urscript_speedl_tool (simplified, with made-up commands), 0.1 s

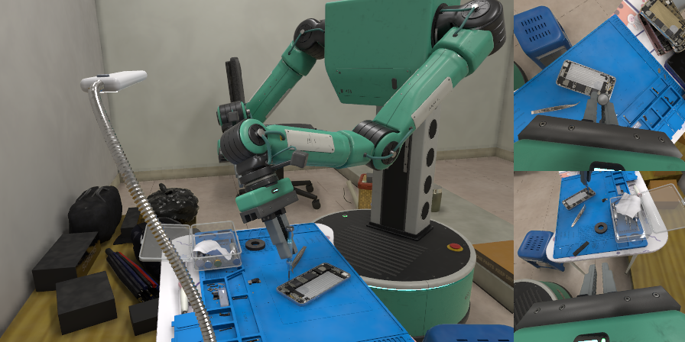R -40 309 962, 16 72 -67, -97 0 -23, 11. L 44 335 639, 34 89 -30, -64 -1 -77, 9. Camera 410, -1 28 96, 100 3 0

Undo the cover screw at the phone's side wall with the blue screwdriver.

right: speedl(in_tool([0.000, 0.000, 0.000, 0.00, 0.00, 0.00]), a=5)
right: rq_move(229)
left: speedl(in_tool([-0.001, 0.000, 0.000, 0.02, 0.03, -0.17]), a=5)
left: rq_move(254)
